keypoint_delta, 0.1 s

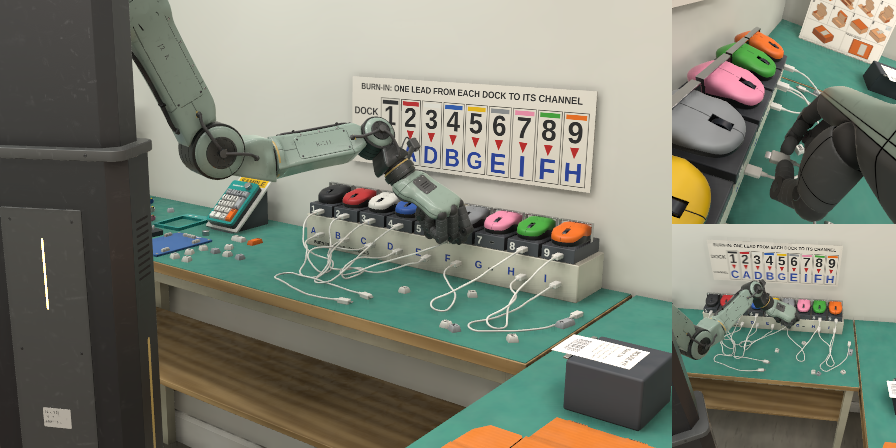R 226 468 1710, 23 95 22, 70 -1 -71, 0, tips 21 43 128, 25 70 131, 8 54 76, -14 51 68. Base. Camera 552, 0 24 97, 100 0 0

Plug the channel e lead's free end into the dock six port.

R509500510505499500499499506t504519489i503480487m500499501r500499500
